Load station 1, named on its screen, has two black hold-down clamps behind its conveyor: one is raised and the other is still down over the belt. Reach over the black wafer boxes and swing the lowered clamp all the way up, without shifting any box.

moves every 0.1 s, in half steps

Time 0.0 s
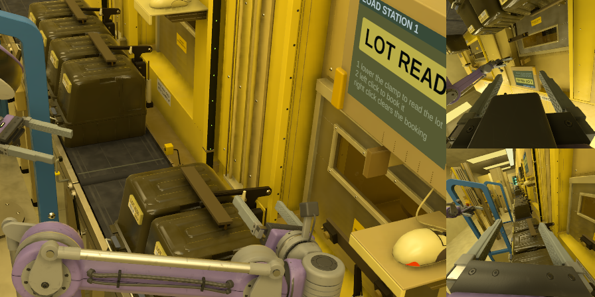C532 R526697517464507593589531532080e446680448 L425705570597507476525485596080e374681483

hold
L504502501503500502500
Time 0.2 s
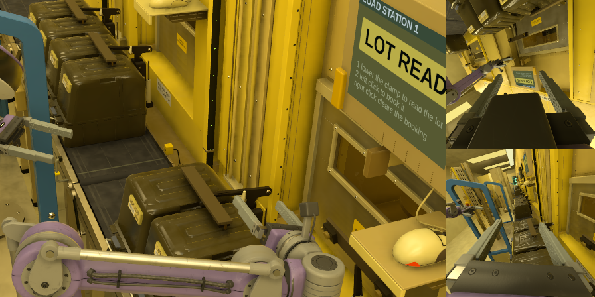C532 R526697517464507593589531532080e446680448 L425705570597507476525485596080e374681483

L513506502509500504500
L526510504514500508500
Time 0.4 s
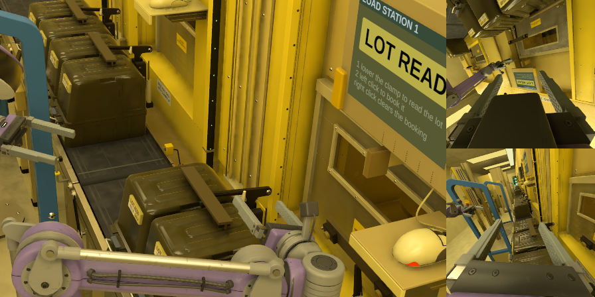C532 R526697517464507593589531532080e446680448 L427706571597510476525481595080e374681483

L537514507522500511500
L546518508527500514500
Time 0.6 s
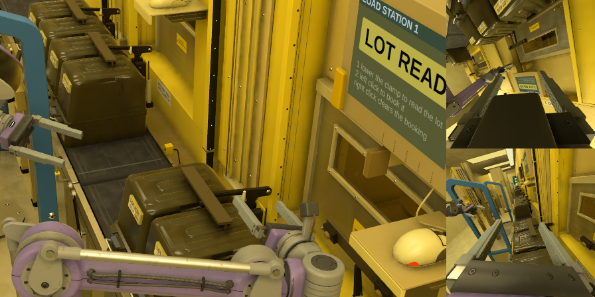C532 R526697517464507593589531532080e446680448 L431707571596516477526474593080e374681483

L552522510530500517500
L553522511533500516500
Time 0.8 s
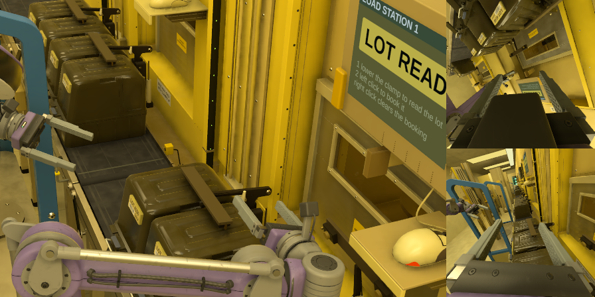C532 R526697517464507593589531532080e446680448 L437710573595525479528466590080e374680482

L552522513534500517500
L552522513534500517500
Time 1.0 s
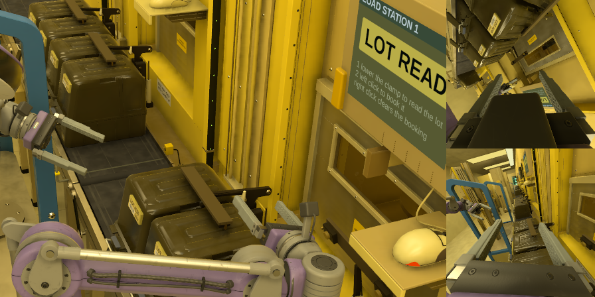C532 R526697517464507593589531532080e446680448 L442712574593533483531457585080e374680482

L552522513533500519490
L552522513532500518500
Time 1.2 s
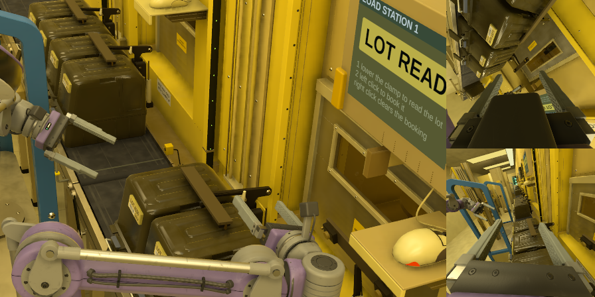C532 R526697517464507593589531532080e446680448 L448714575590541487535449579079e374680481

L552522513533500516480
L551524514533500516500
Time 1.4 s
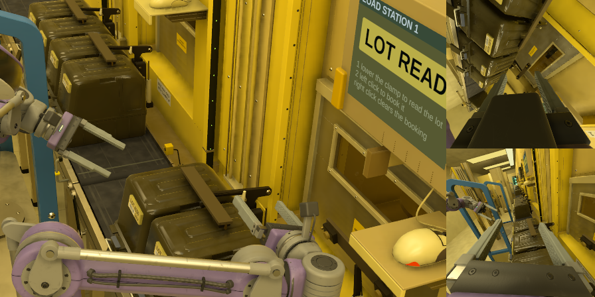C532 R526697517464507593589531532080e446680448 L454717577588547492538442572060e374680481

L550524516533498516490
L550526516533498516500
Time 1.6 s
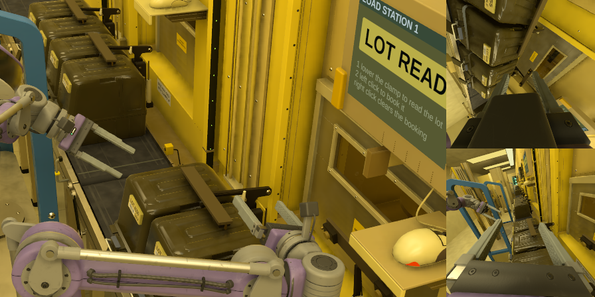C532 R526697517464507593589531532080e446680448 L459720579585553498541436565050e374680481

L550526516533500519490
L549526518533500519500
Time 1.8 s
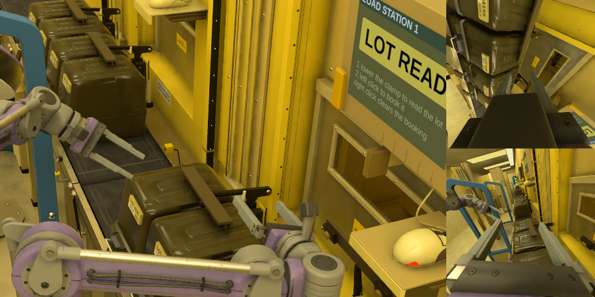C532 R526697517464507593589531532080e446680448 L464722580581559505546432556040e374680481

L548526519533500516500
L546528518533500516500
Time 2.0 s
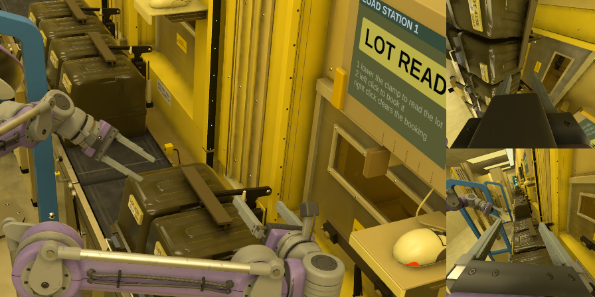C532 R526697517464507593589531532080e446680448 L468725582578562510549429550040e374680482

L546528518533500516500
L543526519531500515500
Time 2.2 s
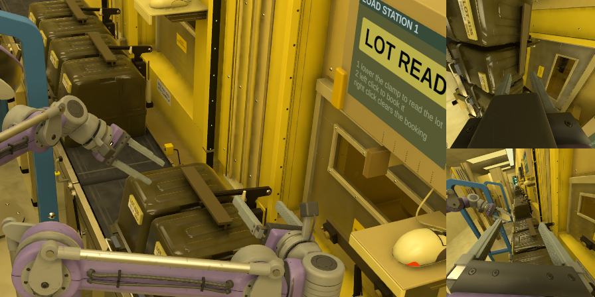C532 R526697517464507593589531532080e446680448 L474728584573565520555426539040e375681483

L538526520528500515500
L528522515523500512500
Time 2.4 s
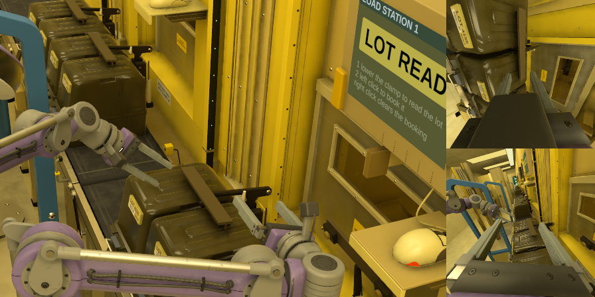C532 R526697517464507593589531532080e446680448 L478731586570567526559426531040e376681484

L519514511517500507500
L511508505509500504500
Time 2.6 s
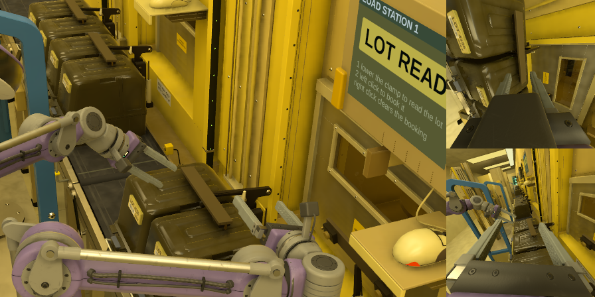C532 R526697517464507593589531532080e446680448 L480732587569566530561425527040e376681485

hold
L502502501
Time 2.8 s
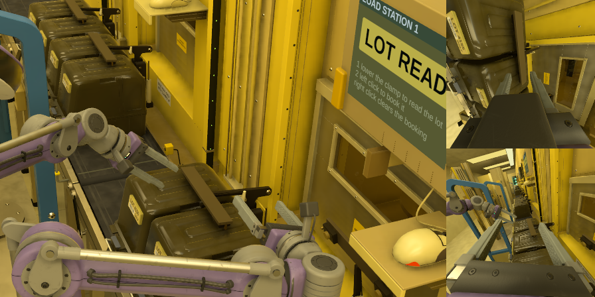C532 R526697517464507593589531532080e446680448 L480733587568567530561425527040e376681485

hold
hold
L504508505
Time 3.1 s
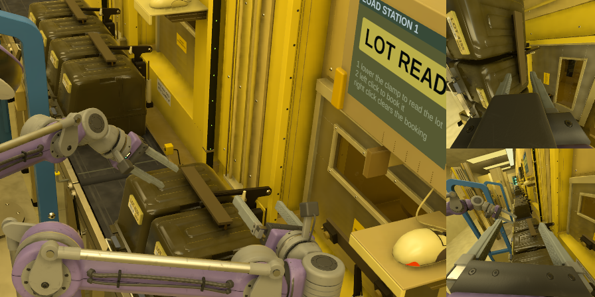C532 R526697517464507593589531532080e446680448 L480733588568567530561425527040e377681485

L512520514
L524538525
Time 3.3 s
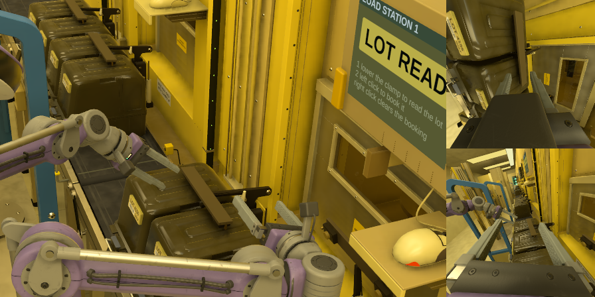C532 R526697517464507593589531532080e446680448 L482735589568567530561425527040e378682486

L536552533
L545560540
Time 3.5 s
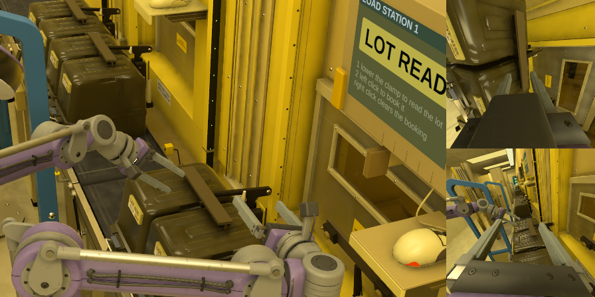C532 R526697517464507593589531532080e446680448 L485740592568567530561425527040e381683491

L549560542
L549552538
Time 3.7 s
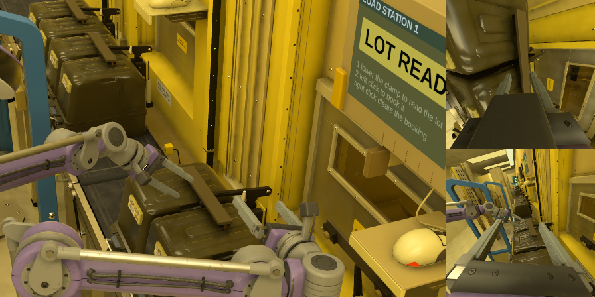C532 R526697517464507593589531532080e446680448 L490746597568567530561425527040e386685497

L544540531
L539524525
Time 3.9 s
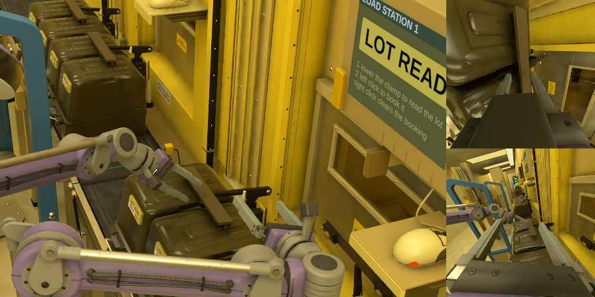C532 R526697517464507593589531532080e446680448 L495751600568567530561425527040e390688501

L533510519
L530498514
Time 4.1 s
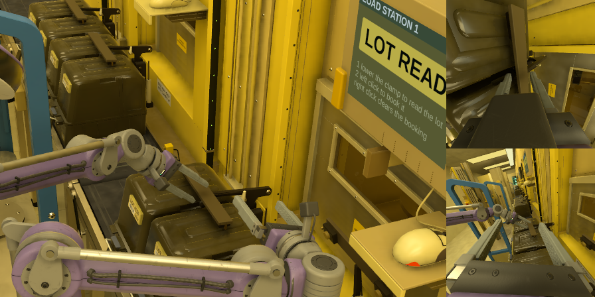C532 R526697517464507593589531532080e446680448 L499752602568567530561426527040e392690504

L526492511
L523486509
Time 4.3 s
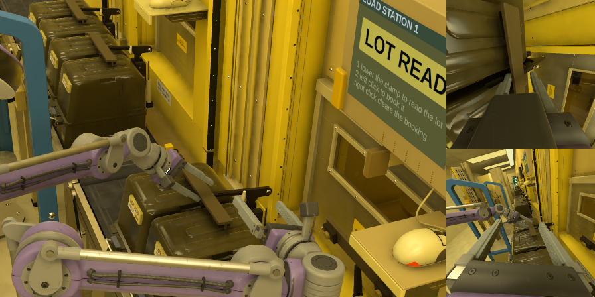C532 R526697517464507593589531532080e446680448 L501752603568567530561426527042e394691506

L525478510
L536466516
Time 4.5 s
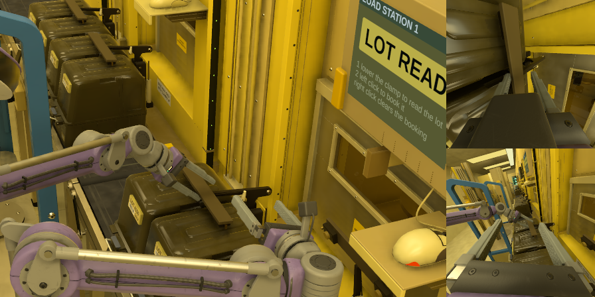C532 R525697517464507593589531532080e446680448 L502751604567568529562427528043e395692506

L546456518
L557454524505496493500
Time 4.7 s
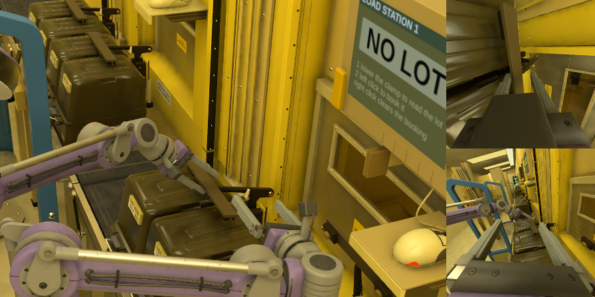C532 R525697517464507593589531532080e446680448 L504747605567568529562427528041e397694508

L560452526510494490500
L562450527513492485500
